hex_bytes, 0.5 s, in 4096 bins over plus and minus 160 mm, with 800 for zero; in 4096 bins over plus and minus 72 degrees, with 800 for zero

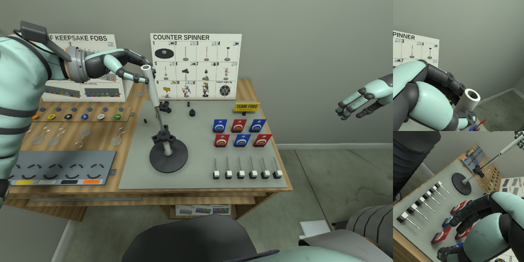R 402 279 272, 0 100 0, -100 0 -2, 30, tips 13 18 104, 20 61 105, 5 61 105. L -103 191 296, 89 33 -31, -33 -2 -94, 14, tips 12 -25 104, 20 -50 105, 6 -53 105. Base. Head -10 48. Camera 551, 1 79 61, 100 -1 0

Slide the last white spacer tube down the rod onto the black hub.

800800800800800800A0F8008008008008008008008008006A880388A7FE7F27F9FEA800800800800800800800800800800800800800800
